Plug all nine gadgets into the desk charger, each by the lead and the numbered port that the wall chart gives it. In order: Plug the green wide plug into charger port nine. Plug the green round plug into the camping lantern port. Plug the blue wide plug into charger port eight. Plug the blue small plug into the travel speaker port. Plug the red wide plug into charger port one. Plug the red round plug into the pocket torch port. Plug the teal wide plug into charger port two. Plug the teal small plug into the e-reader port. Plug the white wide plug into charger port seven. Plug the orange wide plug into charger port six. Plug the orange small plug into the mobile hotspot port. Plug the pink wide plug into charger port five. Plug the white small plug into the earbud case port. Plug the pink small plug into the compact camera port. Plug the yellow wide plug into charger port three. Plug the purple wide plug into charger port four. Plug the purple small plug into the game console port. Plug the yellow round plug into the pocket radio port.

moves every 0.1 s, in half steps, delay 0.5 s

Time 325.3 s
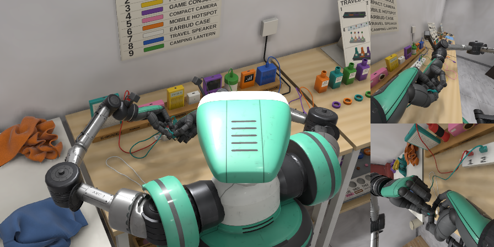C541 R491785556448500415443574535002t519534606i519557608m506545563r490543556l478542551e609770555 L491781560564565459446499416000t515464625i516444627m506457574r490460566l478460559e422754479

Rt500503499i500497499 Lt501489496i502513495m500500497l500500498
Rt500499500i500501500 Lm500500497r500500497l500500498
Rt500499500
Rt501498500i500502500 Lt501492498i502510497m500500497r500499497l500499498
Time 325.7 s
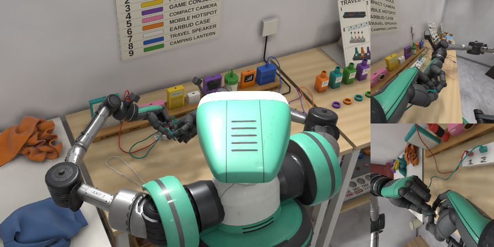C541 R491785556448500415443574535002t519534607i519557608m506545563r490543556l478542551e609770555 L491781560564565459447499416000t515463625i516445626m506457571r490460563l479460556e422754479

Rt501498500i500503500 Lt500494499i501507498m500499498r500499499
Rt500495500i499506500m500500501r500500501l500500501 Lm500499500r500498500l500499500
Rt500495500m500499505r500499502l500499504 Lm500500502r500499501l500501501
Rt499498499i499503500m500498507r500498506l500499503 Lt501493498r499500502l501501502
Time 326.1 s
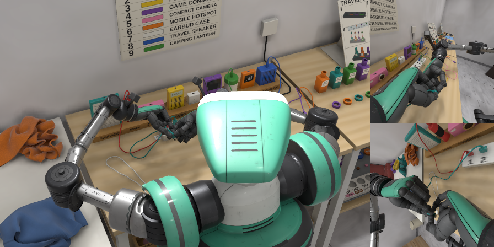C541 R491785556448500415443574535003t518533607i519558608m506545563r490543556l478542551e609770555 L491781560564565459446499416000t515464624i516446626m506457567r490460560l479460554e422754479

Ri499501500m500499507r500499504l501498505
Rm500500506l501500503
Rt500501500r500498503l500500503
Rr500498503l500500502
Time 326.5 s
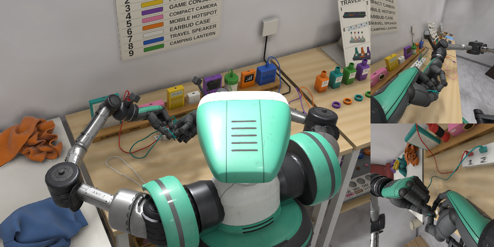C541 R491785556448500415443574535008t519530607i519562608m506545563r490543556l478542551e609770555 L491782560564565459446499416000t515464625i516446626m506456565r490459558l478459552e422754479

Rm500500501r500499503
Rl501500501 Lm500500501
R503502500r500501501l501500501
R507504502r500501501
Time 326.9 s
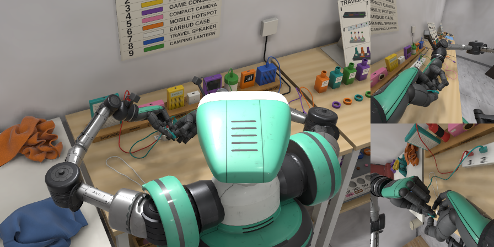C541 R491785556448500415443574535011t518528606i518565608m506543572r490541561l478540556e609770555 L491782560564565459446499416000t514464625i516446626m506456566r490459560l479460554e422754479

R514508503l500499501
R521510508 L500498500
R530514518 L491496505501496504500
R540514531 L481490512501492510500e496478496
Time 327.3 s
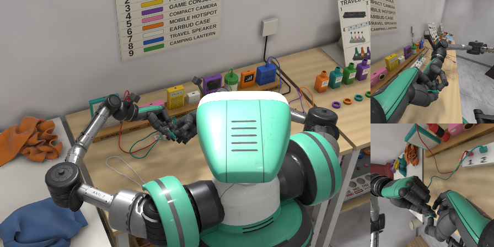C541 R491785556448500415443574535011t518529606i518565608m506543574r490540565l479540559e609770555 L491782560564565459446499416000t514464625i516446626m506456567r490459560l479460554e422754479

R541512538503498503500 L462482521502482517500
R537508542507494504500 L448474532502474526500
R520502536515488508500 L432468541503466533500
R505496526521484511500 L422462548504462537500t502492498i501508498
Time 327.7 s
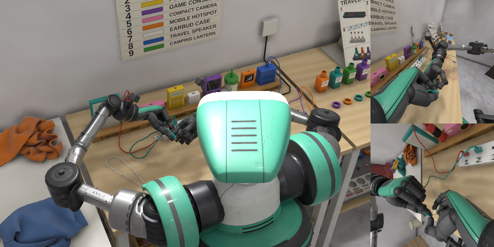C541 R494787557448500415443574535011t518529606i518565608m506543574r490540566l479539560e611770555 L491781560564565459447499416000t514464625i516446626m506456567r490459560l479460554e422754479

R488490511528480515500 L415462552503460538500t502491497i501509497e503442497
R477488502532476517500 L416462554504458540500t502490497i502510497m500500499r500499499l500500499e508438503
R472486496535474517500 L419462554504458540500t502489496i502511496m500499498r500499498l500499498
R473484495535474517500 L419460554504458540500t502488496i502512496m500500497r500499497
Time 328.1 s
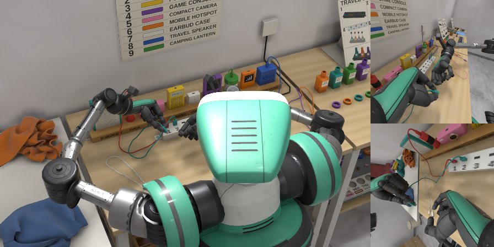C541 R502790565450502413440572536011t518529606i518565608m506543574r490540566l478539560e614771553 L482778566559574468459494409000t514464625i516446626m506456567r490459560l479460554e421748478

R472486493535476520500 L419464554503458541500m500500497l500499498
R470484495535476520500 L420464555504460543500m500499498r500499498
R472486496533474518500 L423468558504462540500e537456537
R472484493535474517500 L426472558504464537500e542462543
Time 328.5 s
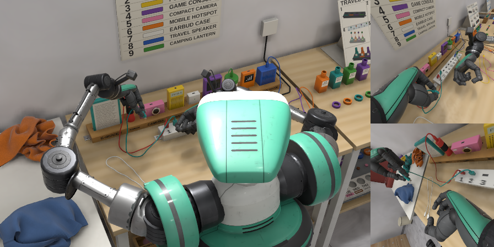C541 R500789567463515408428557539011t518529606i518565608m506543574r490540566l478539560e608771555 L465771577544589486489489401000t515464625i516446626m506456567r490458559l479460554e421737477

R472486493536476518500e467484509 L436484560503470530500e546478550
R473486492535476520500e469484507 L445498562502478523500e547496557
R475484493533476518500e467484506 L458514558501488513500
R475488491533474518500 L470528550500494508500
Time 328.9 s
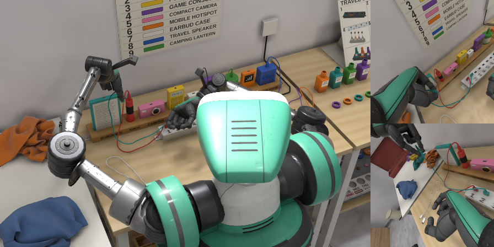C541 R494786566476533409415537536011t518529606i518565608m506543574r490540566l478539560e600771557 L447764589521598497520493402000t515464624i516446626m506455563r490457556l478458551e426728482

R475486493532478517500 L483534538
R478488494526480514500 L492532524
R486490494519486509500 L497526511t502490497i502511496m500500499
R492492494512490508500 L500516503t502493498i502508497m500501500
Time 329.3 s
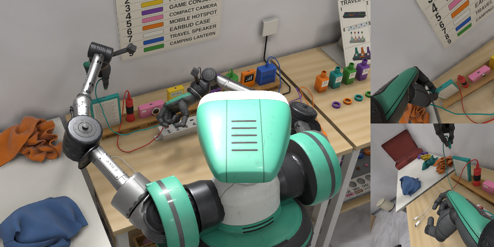C541 R489784565486553416405518527011t518529606i518565608m506543574r490540566l478539560e592768559 L433762601503600501539500408000t515464624i516446626m506455563r490457556l478458551e435723491

R496496498507496504500 L500508500t502494499i501507498m500501502r500501501l501501501
Lm500501503r500501502l501501502
R500500500 Lm500500503r500501503
Lt501493498m500500502l500500502
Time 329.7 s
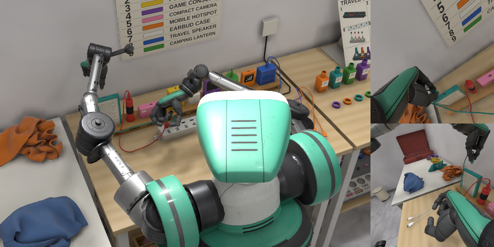C541 R484783565492568427401503514011t518529606i518565608m506543574r490540566l478539560e586766560 L430768608501600501540500409000t515464624i516446626m506455563r490457556l478458551e441728500

hold
hold
hold
R503498500 L503498500
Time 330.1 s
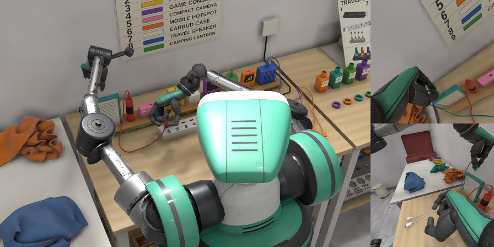C541 R484782564492571430401500511011t518529606i518565608m506543574r490540566l478539560e585766560 L430769608501600501540501409000t516464625i516446626m506456565r490458558l479459553e441729500

hold
hold
hold
L501506501506494503500
L504516502508492506500
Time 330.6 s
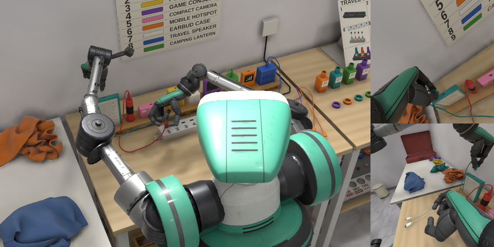C541 R484782564492571430401500511011t518529606i518565608m506543574r490540566l478539560e585766560 L430770608501600501540501409000t516464625i516446626m506456567r490458560l478459554e441729500

L504520502507494504500
L504518502
L501514501
L501512499
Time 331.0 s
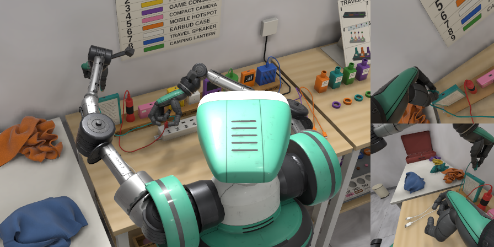C541 R484782564492571430401500511011t518529606i518565608m506543574r490540566l478539560e585766560 L430769608501600501541501409000t516464625i516446626m506456567r490458560l478459554e441729500

L501506499
hold
hold
hold
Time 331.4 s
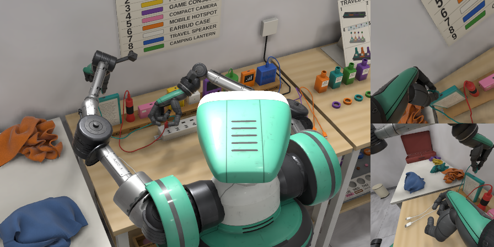C541 R484782564492571430401500511011t518529606i518565608m506543574r490540566l478539560e585766560 L431773609498600505544506410000t516464625i516446626m506456567r490458560l478459554e440729499

hold
L499502499500498500500t500492497i502508497m500500501
L499504499i502509497m501500500
L500506497500496500500t500491497m500500499r500500499l501500499
L501506499
L500508500500496500500
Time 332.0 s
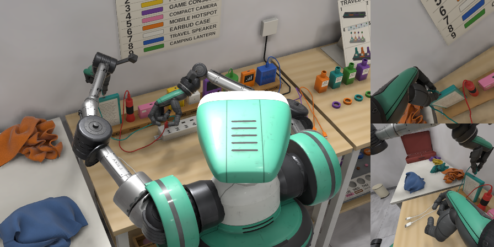C541 R484782564492571430401500511011t518529606i518565608m506543574r490540566l478539560e585766560 L431775609498600505544506410000t516464625i516446626m506456567r490458560l478459554e439730499

L500510500
L500510500500498500500
L499508499500498500500
Lt502491498i501510497m500500499
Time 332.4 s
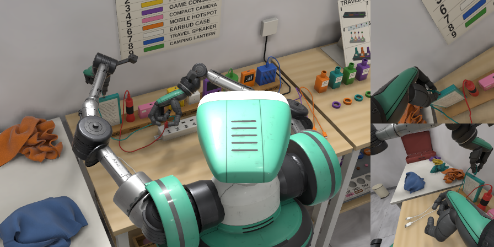C541 R484782564492571430401500511011t518529606i518565608m506543574r490540566l478539560e585766560 L431775609498600505545506411000t515464624i517446626m507456567r490458559l478459554e439730499

L500506500t502489497i501512496m500500498r500499498l500499499
Lt502488496i501513495l500499498
Lt502487496i502514495m500499498
Lt503485495i503515494r500499499
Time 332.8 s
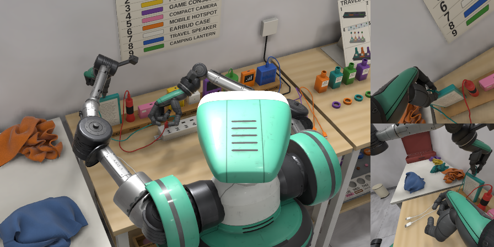C541 R484782564492571430401500511011t518529606i518565608m506543574r490540566l478539560e585766560 L431777609498600505547506412000t514464624i517446626m506456566r490458559l479459553e439731499

Li503516494
L499506499500500500500t503482494i503519493
R500500500 L500506497503498497500t504477491i504524489
L499508496503498494500i504525488
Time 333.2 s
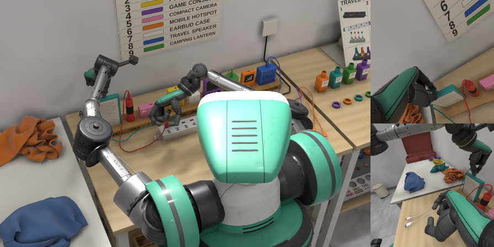C541 R484782564492571430401500511011t518529606i518565608m506543574r490540566l478539560e585766560 L431777609498600506548506412000t515464624i516446626m506456564r490458557l478458552e439731499

L499510499502496496500t504476490
L500512500500494497500
L500514500499492499500e504498502
L500516500497494500500e507496504
